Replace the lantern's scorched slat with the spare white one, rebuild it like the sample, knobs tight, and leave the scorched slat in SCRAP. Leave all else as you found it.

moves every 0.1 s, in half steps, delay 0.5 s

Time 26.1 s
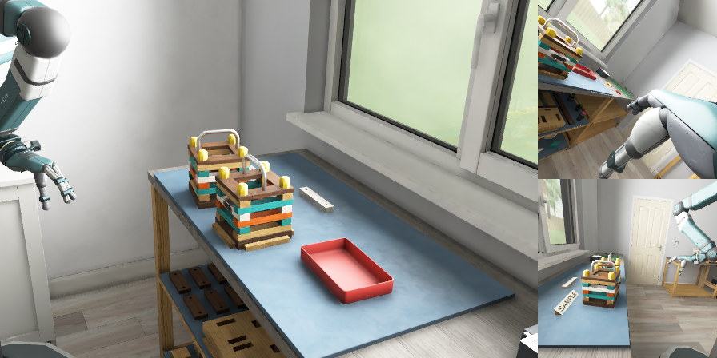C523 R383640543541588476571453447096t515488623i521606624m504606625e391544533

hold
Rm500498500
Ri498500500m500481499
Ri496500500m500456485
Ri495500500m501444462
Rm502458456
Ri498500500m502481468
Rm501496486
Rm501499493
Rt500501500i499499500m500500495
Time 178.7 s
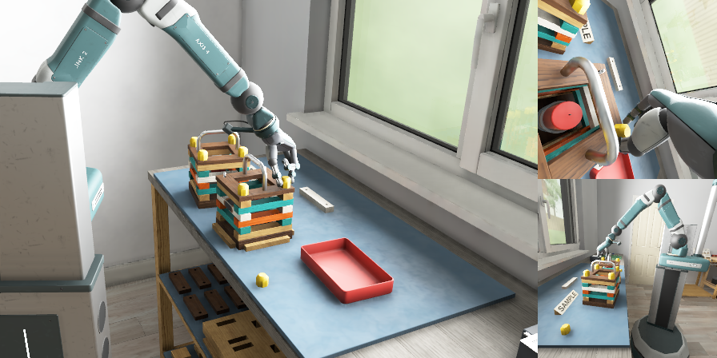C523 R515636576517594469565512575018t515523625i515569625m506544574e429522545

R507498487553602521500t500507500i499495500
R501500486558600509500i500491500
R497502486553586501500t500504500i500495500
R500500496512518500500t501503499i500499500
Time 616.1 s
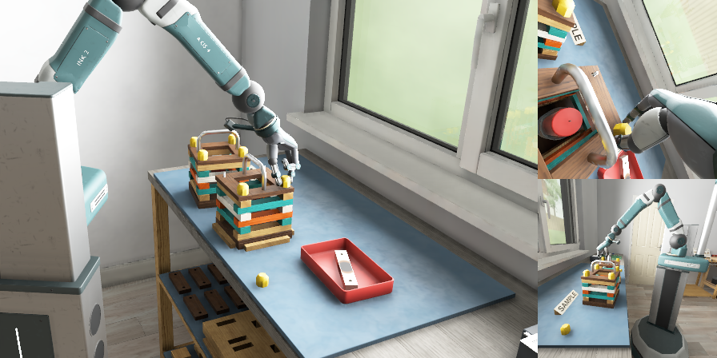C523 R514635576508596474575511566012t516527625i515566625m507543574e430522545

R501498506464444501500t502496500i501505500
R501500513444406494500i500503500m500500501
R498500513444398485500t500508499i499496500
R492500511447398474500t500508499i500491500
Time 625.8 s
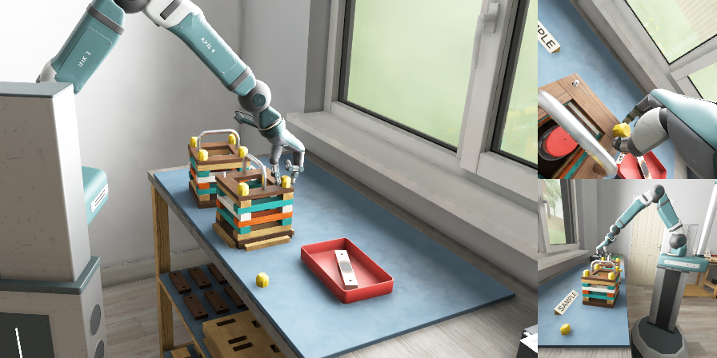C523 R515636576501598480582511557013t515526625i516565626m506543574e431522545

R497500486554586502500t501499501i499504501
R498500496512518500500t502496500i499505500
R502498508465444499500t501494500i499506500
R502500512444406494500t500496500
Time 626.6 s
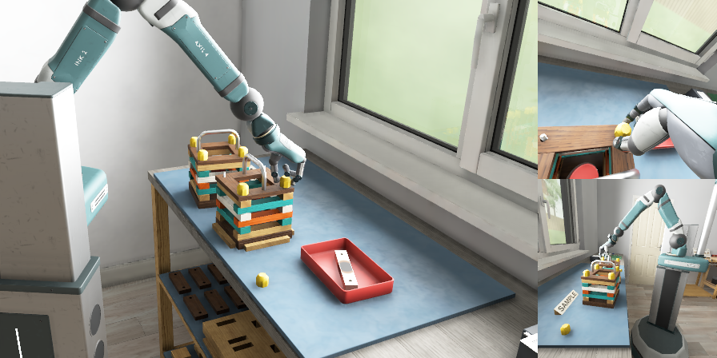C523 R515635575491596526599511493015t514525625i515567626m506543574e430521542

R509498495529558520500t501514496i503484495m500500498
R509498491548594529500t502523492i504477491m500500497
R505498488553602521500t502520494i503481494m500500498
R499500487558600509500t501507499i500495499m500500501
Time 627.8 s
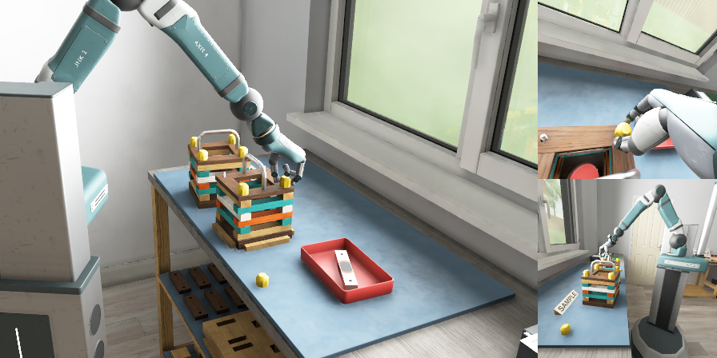C523 R515635575491596526599511493015t514525625i515566626m507543573e430521542

R507498496528556521500t500513496i502484495m500500498
R510498490548594529500t501520494i503479492m500500497
R507500487553602521500t501513497i501488496m500500498
R499500487558602509500t500504499i500497499m500500501
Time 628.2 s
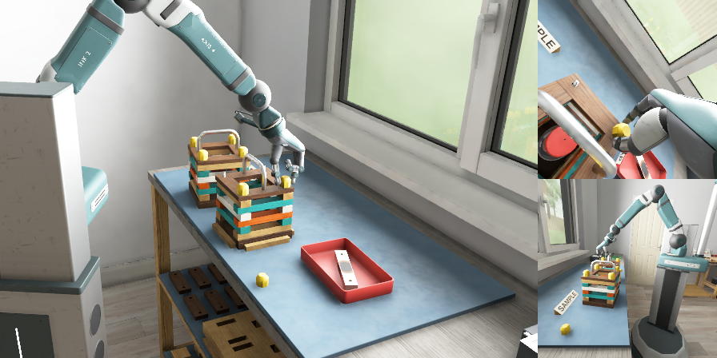C523 R515635576501598480582511557014t515525625i515565626m507543574e431522544

R497500486554586502500t500499500i500503500m500500502
R500500496512518500500t501496500i500504500
R501498506463444500500t501494500i500505500
R501498511444406494500i500506500m500500501
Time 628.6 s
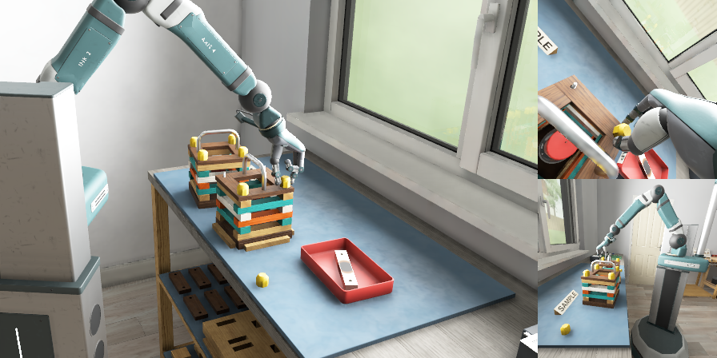C523 R515636576491599492592511538012t515526625i515563626m507543572e431522544

R498500513444398485500t501500500i500504500
R492500511447398474500t500502500i500501500
R490502510453406469500
R492502507471442477500
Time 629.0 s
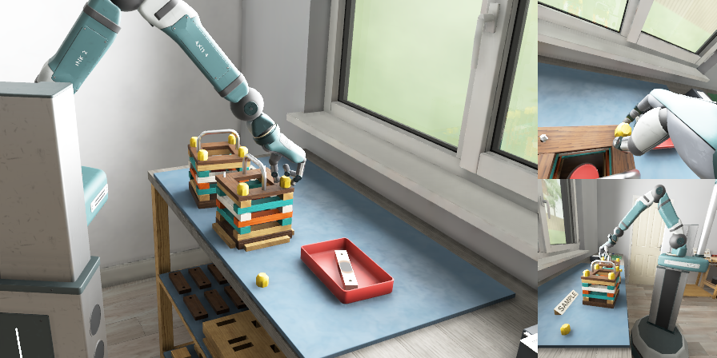C523 R515635575491596526599511493015t514525625i515566626m507544573e430521542

Rt500501500
hold
R500498500500500500500
hold
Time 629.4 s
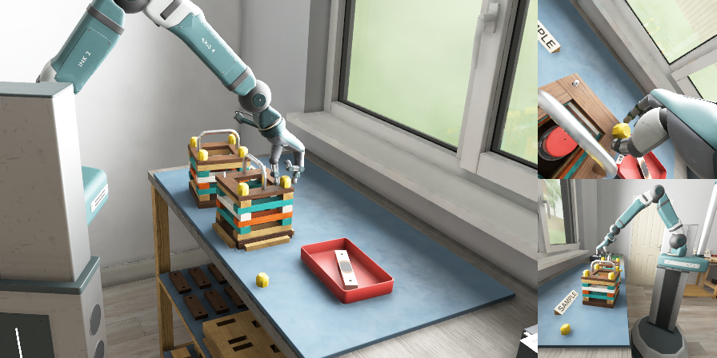C523 R515636576501598480581511557020t515522625i515571626m507543574e431522545

hold
Rt500506500i500494500
R500502500505508504500
R505500497521542518500t500501500i500493500
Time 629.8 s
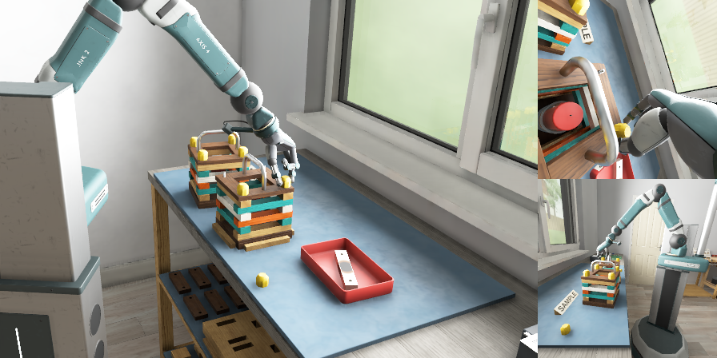C523 R515636576517594470566512574019t515523625i515570626m507543574e429521545

R511498494539578529500i500493499
R510498490549596528500t501508498i501493498
R504500486553600521500t501511498i501493498m500500499
R499500485558600509500t500504500i500499500
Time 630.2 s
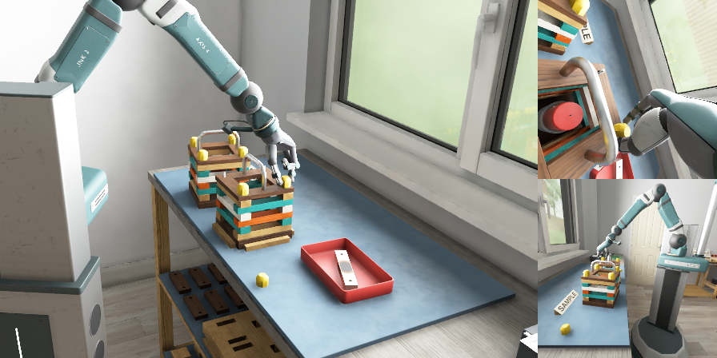C523 R515635576517594470566512574016t515525625i515568626m507543574e429521545

R497502486554586502500t500497500i499503500m500500501
R500500496512518500500t501495500i500504500m500500501
R504500507464444501500t501493500i500505500
R502500512444406494500t500497500i500504500
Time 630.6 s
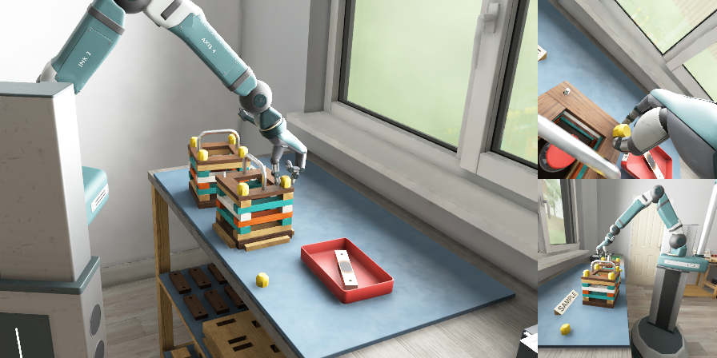C523 R515636576489599498595511530013t515525625i515563625m507543574e431522544

R498498513444398485500t500508500i500494500
R490500510449398473500t500508500
R490502510457412471500t500508499
R499500503492482493500t501506498i501494498
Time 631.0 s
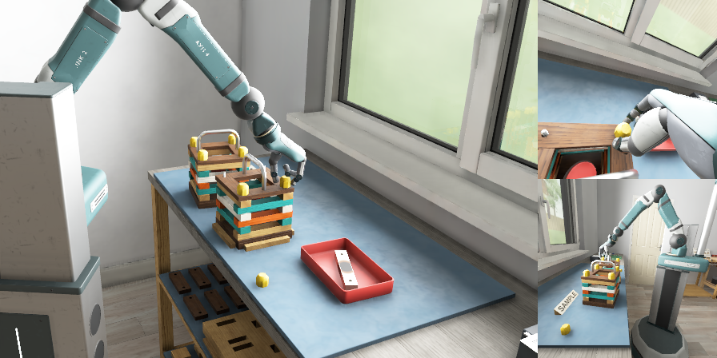C523 R515636575489597521599511499017t514523625i515567626m507544574e430521542

R507498496529558520500t501515496i502485495m500500497
R509498491548594529500t502524492i504477491
R507498487553602521500t502520494i503481493
R501498486558602509500t501506499i501494499m500500501
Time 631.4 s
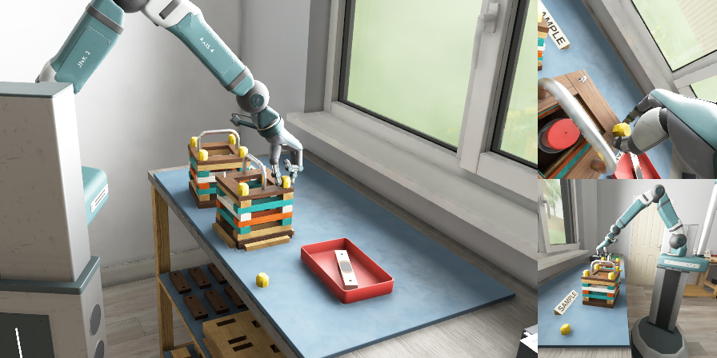C523 R515636576506597476577511563013t515526625i515565626m507544574e431522545

R497500486554586502500t501498500i500502500m500500502
R498498496512518500500t501496500i500504500
R502498508464444501500t501495500i500505500
R502500512444406494500m500500501
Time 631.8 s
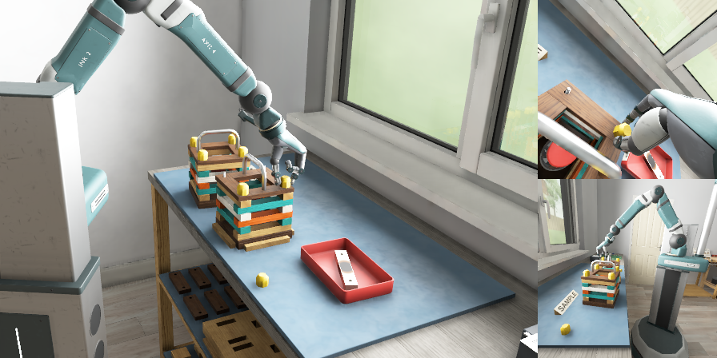C523 R515636576489599498595511530011t514527624i516563625m507544572e431522544

R498500513444398485500t501507500i500495500m499500501
R491500509447398474500t501507500i500494500
R489500508457412471500i500494500
R497500504492484493500t500505499i500494499
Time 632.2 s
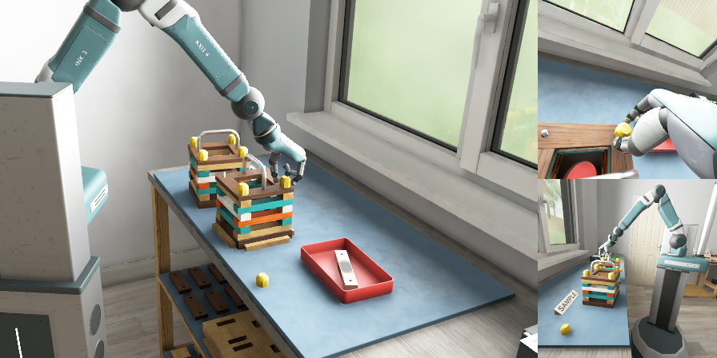C523 R515635575490597521599511499016t514524624i515566626m507544574e430521542

R507498496529558520500t500514496i502486495m500500497
R510498490548594529500t500515496i502485495
R507500487553602521500t500509498i501492498
R499500487558602509500t500503500i500498500m500500501
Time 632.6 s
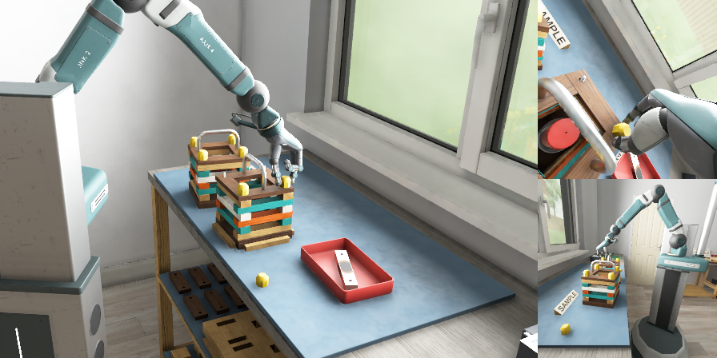C523 R515636576506597476577511563014t516526625i515565626m506544575e431522545

R497500486554586502500t501499500i500502500m500500502
R500500496510518501500t502496500i500504500
R501500506463442500500t501494500i500505500m500500501
R502500512444406494500i499506500
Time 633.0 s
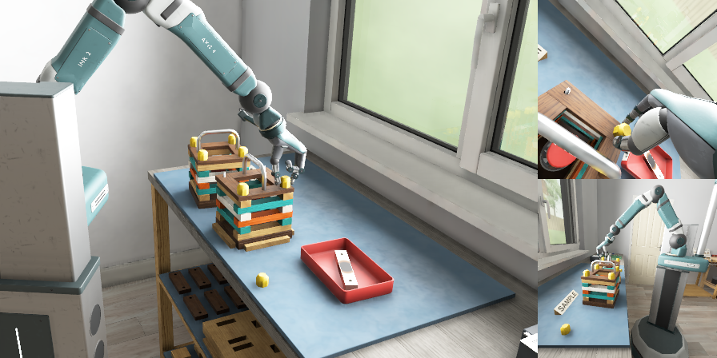C523 R515636576489599498595511530012t515526625i516563625m506544572e431522544

R498498513444398485500t500507500i500494500
R492500511449398473500t500508500i500493500
R490500510457414471500i500492499
R496500502492484493500t500506498i501494498
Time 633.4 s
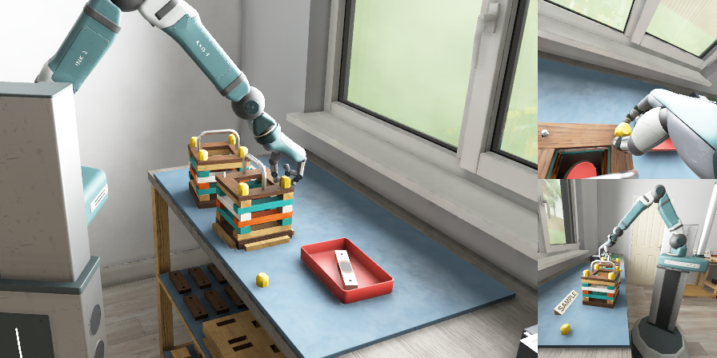C523 R515636575489597521599511499016t515524625i515567626m506544574e430521542

R507498496528558521500t500515495i502485495m500500498
R510498490548594529500t502524492i504477491m500500497
R507500487553602521500t501517495i502483495m500500498
R501500486558600509500t500506499i500496499m500500501
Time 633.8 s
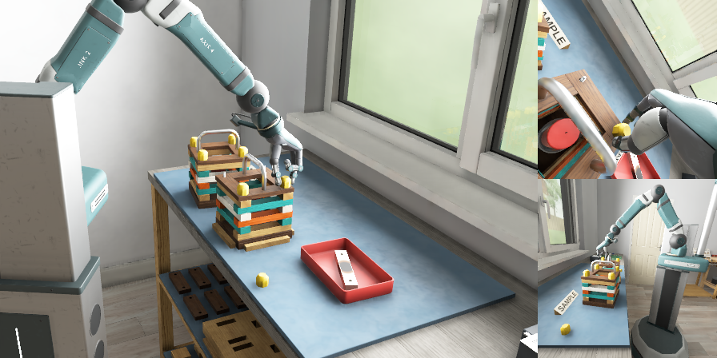C523 R515636576506597476577511563014t516526625i515566626m506544574e431522545

R499500485554586502500t500498500i499503500
R499500494512518500500t501496500i500505500m500500502
R501498506464444501500t500495500i500505500
R501498513444406494500t500496500
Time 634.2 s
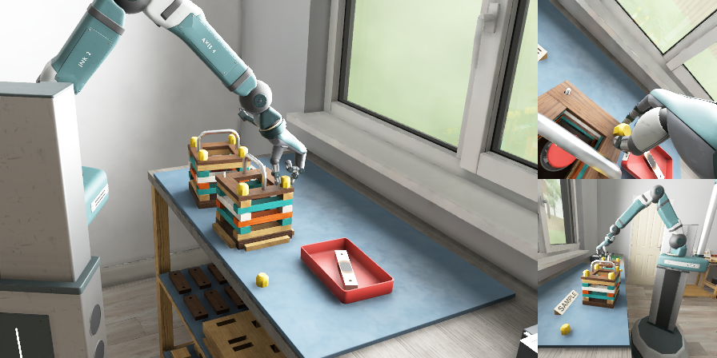C523 R515636576489599498595511530012t515527624i516563625m506544572e431522544

R498500513444398485500t500499500i500503500
R492502511447398474500i500501500
R490502510453406469500t501502500
R492500507471442477500
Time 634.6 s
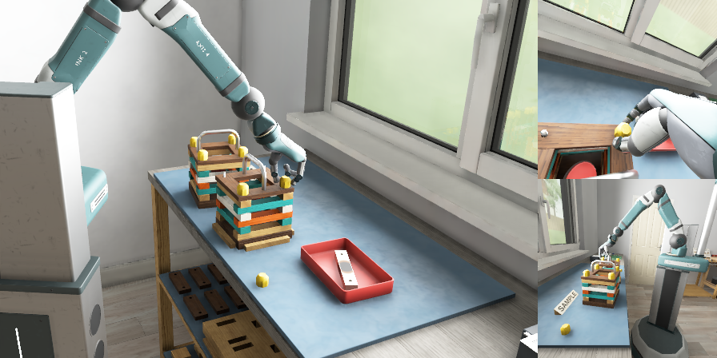C523 R515636575490597521599511499016t515524624i515567625m506544574e430521542

Rt500501500
R500500500499496498500
hold
hold
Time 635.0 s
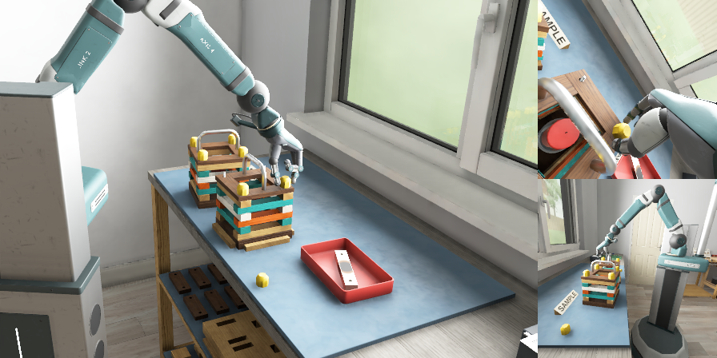C523 R515636576506597476577511563020t515522624i515570625m506544574e431522545

Rt500506500i500494500
R500500500505508504500t500503500i500497500
R505498497521542518500t501510498i501491498m500500498
R511498494539578529500t502518495i502485495m500500497
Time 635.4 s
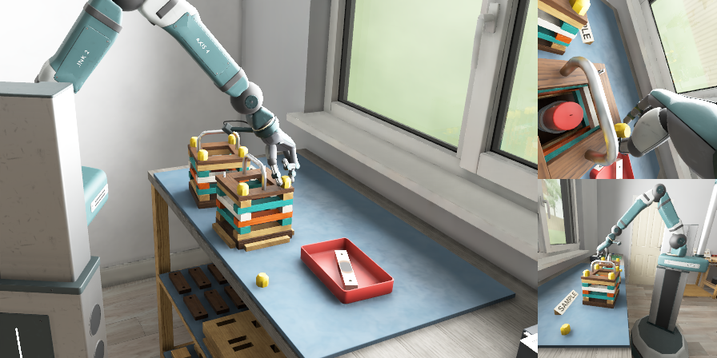C523 R515636576518594470565512575018t515523624i515570625m506544574e429521545

R510500490549596528500t502520494i502483494m500500497
R507500487553602521500t502515496i502488496
R501500486558602509500t500505499i500497499m500500501
R499500487553586501500t500498500i500502500m500500502
R500500496511516499500t500497500i499504500
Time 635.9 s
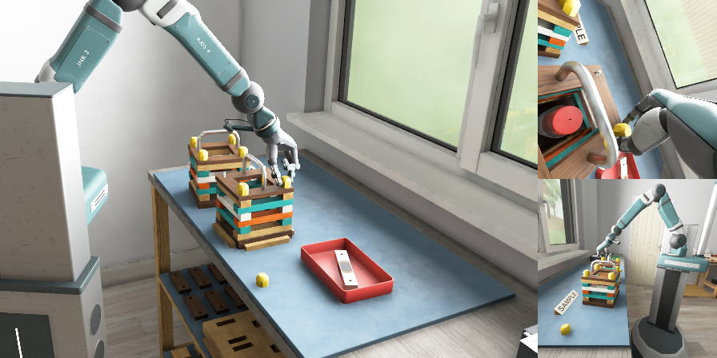C523 R514636576508596474574511566014t515526625i516566625m506544574e430522545

R501498506464444501500i500502500
R502500512444408494500
R498500513444398485500i500501500
R491500512447398474500
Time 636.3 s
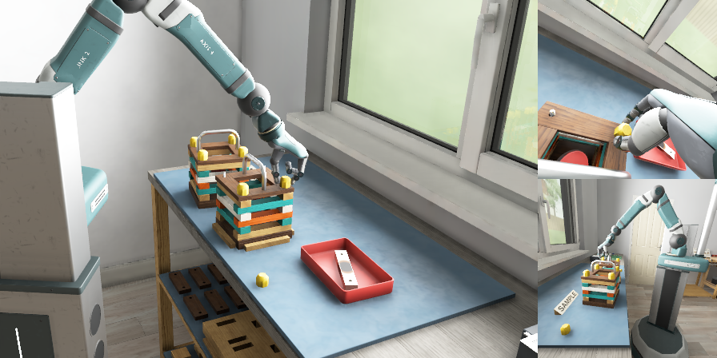C523 R515636576488598517599511504012t515527624i516564624m506544571e431522542

R490500510453406469500
R492502507470442478500
hold
R500500500499496498500
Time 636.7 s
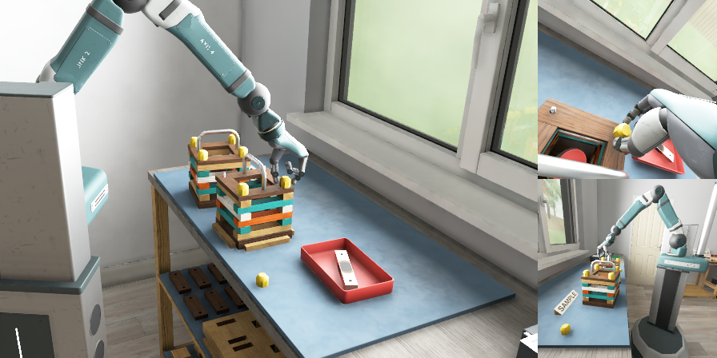C523 R515636576488599502596511524016t514524624i516567625m506544573e431522543

R500498500500500500500
Rt500506500i499498501m500500501
Rt501502500i500499501
Rt501510498i500494499m500500499
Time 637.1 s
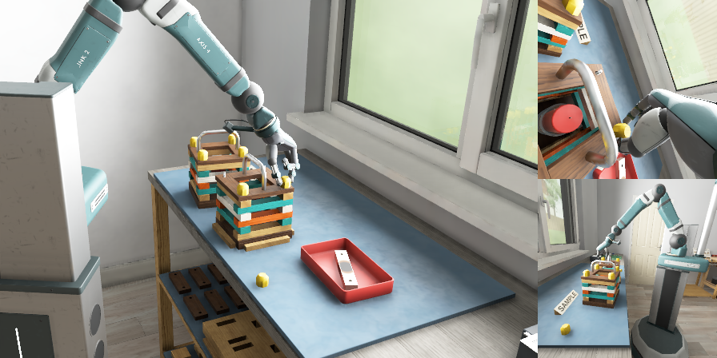C523 R514636576516594470566512574017t515524624i516568625m506544573e430521545

Rt502518495i502486495m500500497
Rt503524492i503480492
Ri503482493m500500497
Rt503525492i503481494m500500497
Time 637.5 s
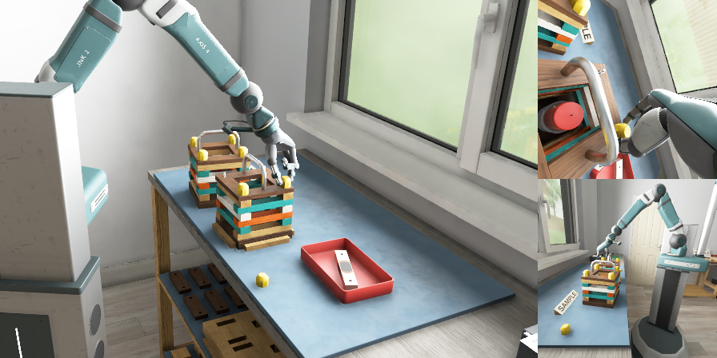C523 R514636576517594469565512575016t515524624i516568625m506544573e429521545

Rm500500497
R501500502503504501500m500500497
R504500500513528511500i502481493m500500497
R508498498526552522500
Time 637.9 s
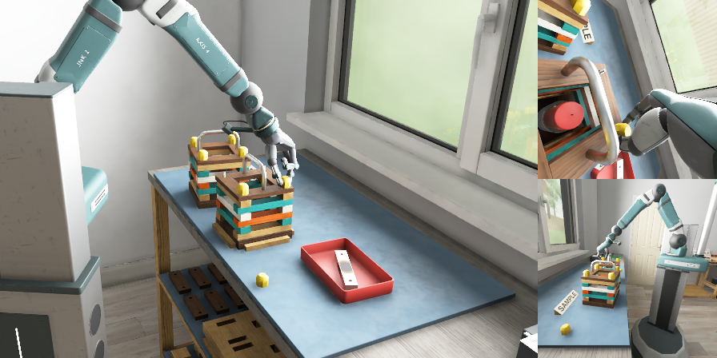C523 R514636576517594469565512575011t515527624i516564624m506544571e429521545

R509498495531566524500m500500497
R508498493534570520500
R507500492534568516500
R505500493531560510500t503519494i501486495m500501499
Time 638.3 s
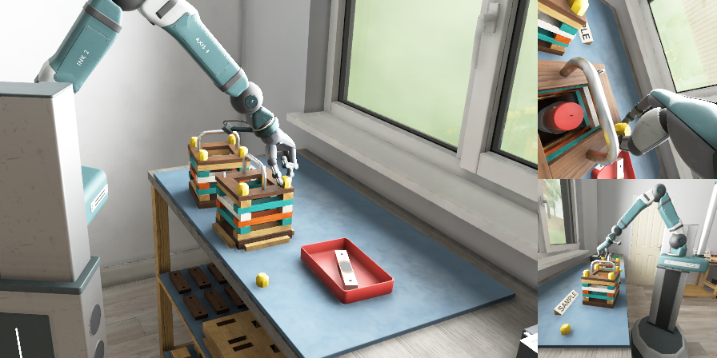C523 R514636576515594471568512572011t515528624i517563625m506544567e429521545

R503500494521538505500t501506499i500495499m500501500
R502500499505512502500t500499500i500501500m500500501
R501498502486476496500t500497500i500503500
R498500505470444491500
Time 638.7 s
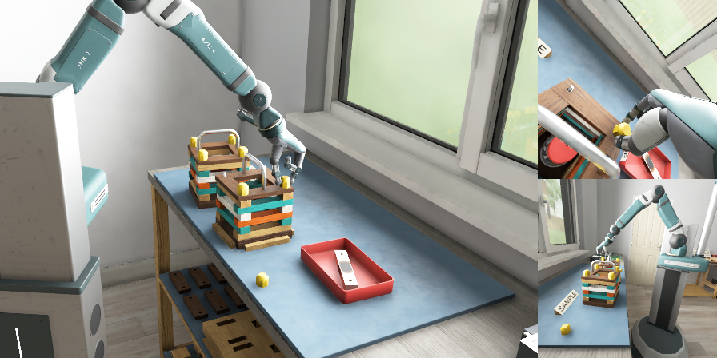C523 R515636576490599493593512536011t514528624i517563625m507544564e431522544

R496500509465432487500
R494502510465432483500t502501500i499497501m500499510
R492502507468434479500t502505499i499499500
R493500504471442477500t502515497i500491497m500500505
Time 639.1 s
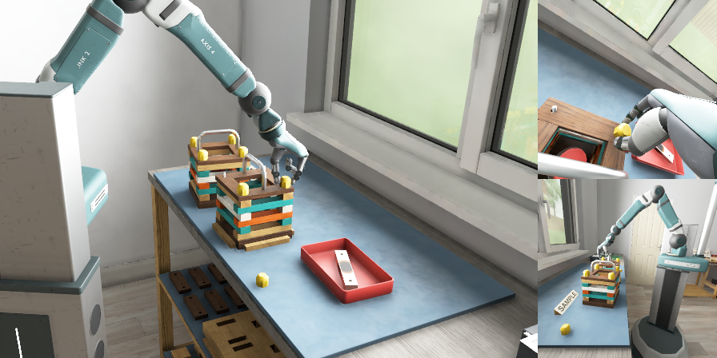C523 R515636576487599505597512519014t513526624i517565625m506545564e431522543

R495500503484466484500t502523493i503483493m500500498
R499500503494488494500t501524493i503480493
Ri503479493m500500497
Rm500500497
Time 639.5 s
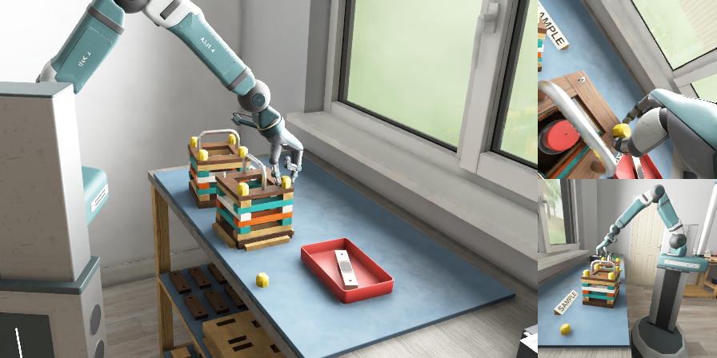C523 R515636576503597477579512560015t515524624i516566625m507543569e431522545

R501498502504506503500t501524492i503480493m500500497
R504498500514528513500m500500497
R508498498526552522500
R509498495531566524500m500500497
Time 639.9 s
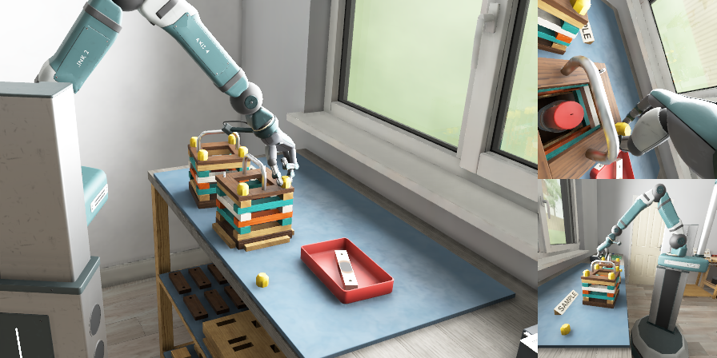C523 R514636576517594469565512575011t516528624i516564624m507543570e429521545

R508498493534570520500
R507498492534568516500
R504498491531562510500t504518495i502486495m500501499
R503500494521540505500t502506499i500495499m500501500
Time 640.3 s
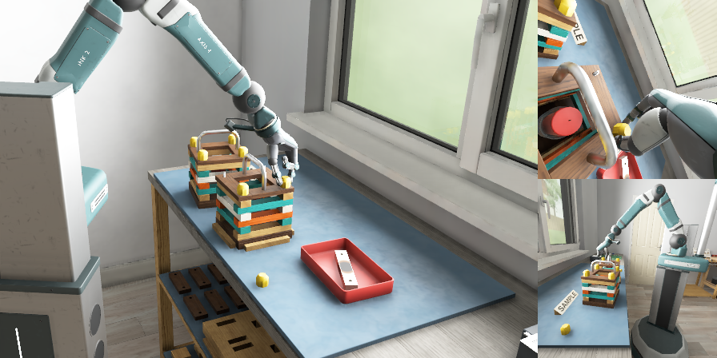C523 R515636576508596474574512566011t515527624i516564624m507543566e430522545

R501500497505512502500t501499500i500501500m500500501
R499498503486474496500t501497500i500503500
R498500505470444491500t501497500i500503500
R497500506465432487500
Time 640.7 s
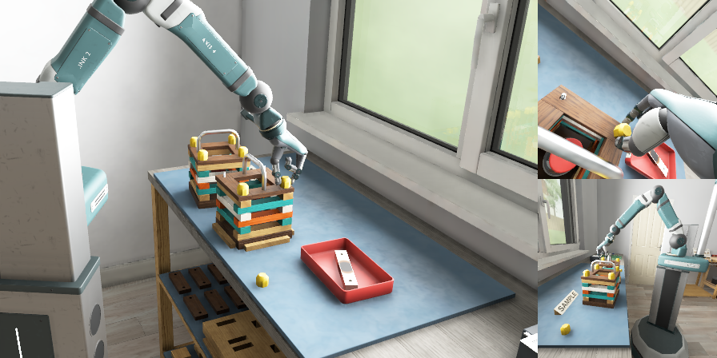C523 R515636576487599500596512526011t511528624i516563624m507543564e432522544

R495500507465432483500t503501500i499497501m499500510
R493502508468436479500t503505499i499499500m499500509
R492502507471442477500t504515497i501490497m500500505
R495500503482466485500t503524493i503482493m500500498
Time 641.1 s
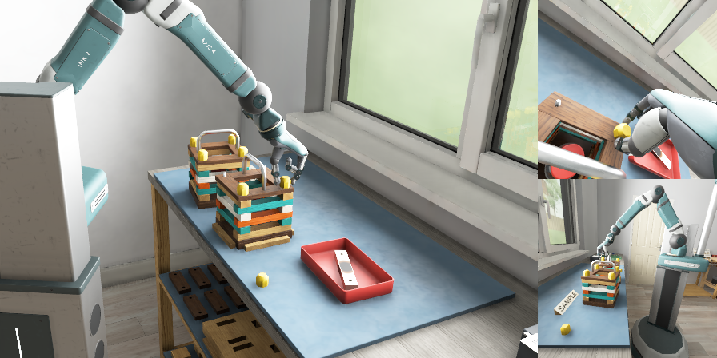C523 R515636576489599498595511529015t512525624i516566625m507544565e431522543

R499500503494488494500t503525492i503480493
Rm500500497
Rm500500497
R501498502504506503500m500500497
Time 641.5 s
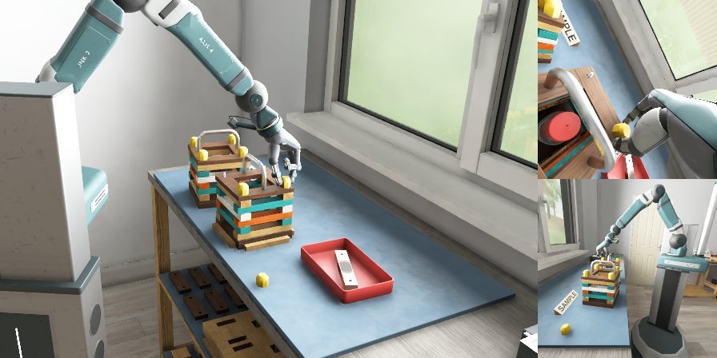C523 R515636576510596473572512568014t514525624i515565625m506543573e430522545

R504498500514528513500m500500497
R508498498526552522500
R509498495533566523500t502524492m500500497
R508498493534570520500
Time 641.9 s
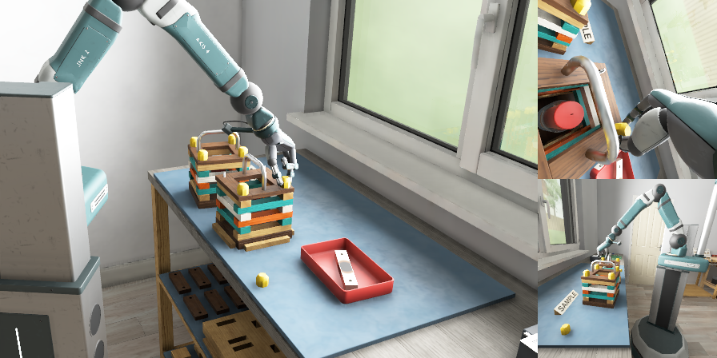C523 R514636576517594469565512575011t516528624i516563624m506543569e429521545

R507498492534568516500
R505498493531562510500t504518495i502486495m500501499
R503498494521540505500t502506499i500495499m500501500
R503500496505512502500t501499500i500501500m500500501
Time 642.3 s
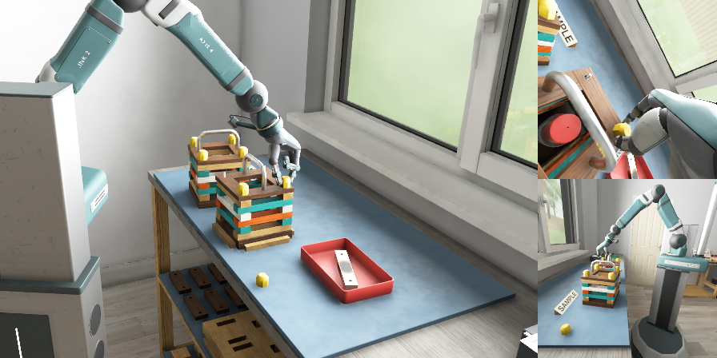C523 R515636576501598479581512557011t514528624i516563624m506543566e431522545

R501500502486476496500t501497500i500503500
R498500505470444491500i500503500
R497500506465432487500
R495500507465432483500t502501500i499497501m500500509
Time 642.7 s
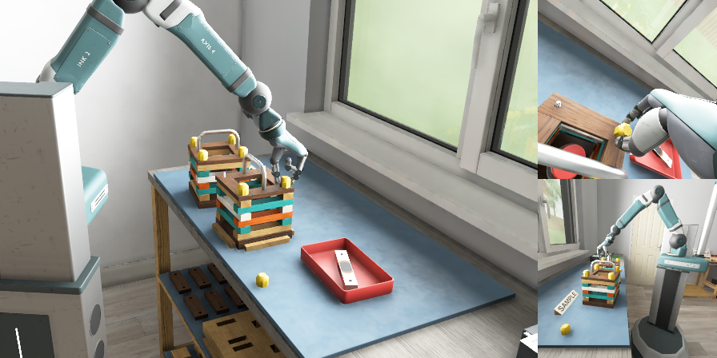C523 R515636576487599506598512519011t512528624i516564624m506544564e431522543

R492500507468434479500t503503500i500501500
R492502507471442477500t503511498i501494498m500501506
R496502505484466484500t502519495i502486495m500501498
Rt502524492i503480493m500500497
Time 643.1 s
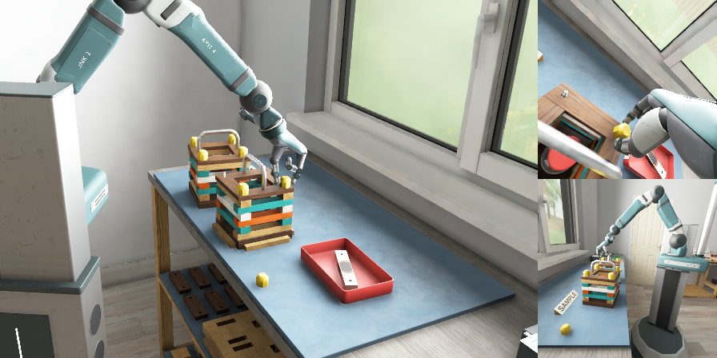C523 R515636576492599490591512540016t513524624i516567625m506543565e432522544

Rm500500497
Rt502524493i503481494m500500497
R501498502502504504500m500500497
R504498500514528513500m500500497
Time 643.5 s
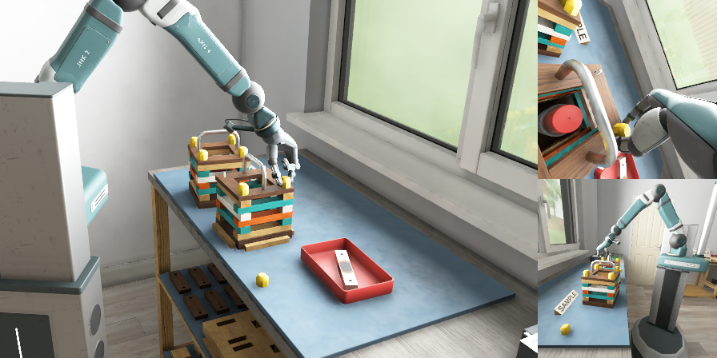C523 R515636576516594470567512573013t515526624i516565624m506543573e430522545

R510498497526554522500m500500497
R510498492531566524500
R507498492534570520500t505524492m500500497
R505498493534570516500
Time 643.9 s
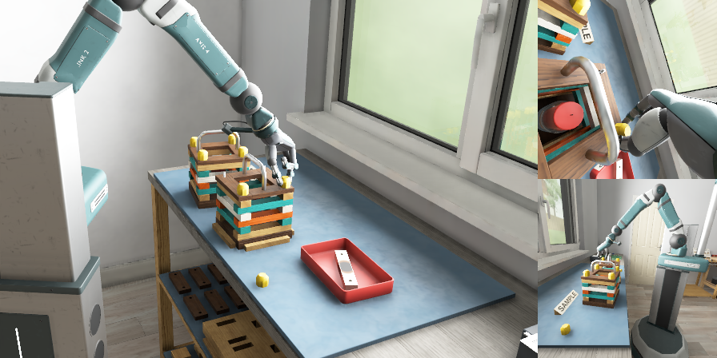C523 R514636576517594470566512574012t516527624i517564624m506544568e429521545

R504500491532562512500t507518495i501486496m500501499
R503500494519538506500t503506499i500495499m500500501
R503500496505512502500t501498500i500501500
R501500502486476496500t501496500i500503500
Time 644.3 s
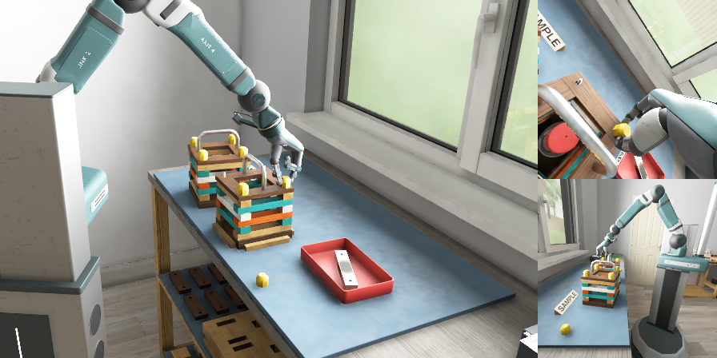C523 R515636576495599486587512547011t511527624i518563624m506544565e431522544

R498500505470444491500
R497500506465430485500
R495500507465430483500t504506501i497498501m500500510
R492500507468436479500t504506501i498493501
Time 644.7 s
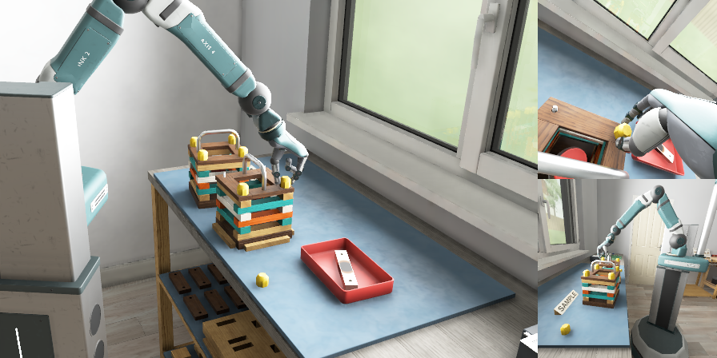C523 R515636576487599507598512516012t510527624i518564625m506544564e431522543

R492500507473444476500t503501500i498497500
R496502505482466485500t501506498i500496498
Rt501516495i502487495m500500498
R500500500t501521494i503484494m500500497
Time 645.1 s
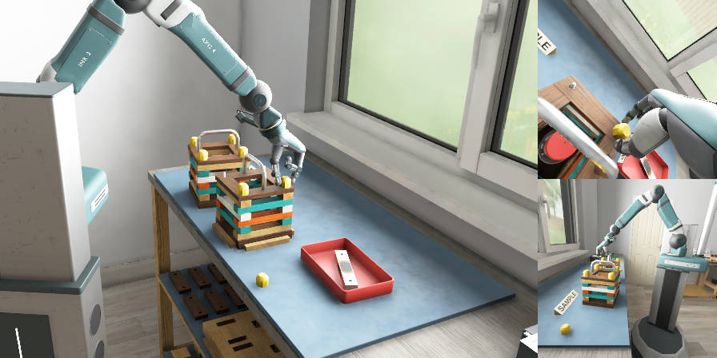C523 R515636576497599483585512551016t511524624i518566625m506544565e431522544

R500498500500500500500t500513497i502491497
Rm500500497
R501498502504504503500t499512497m500500497
R504498500514528513500m500500497
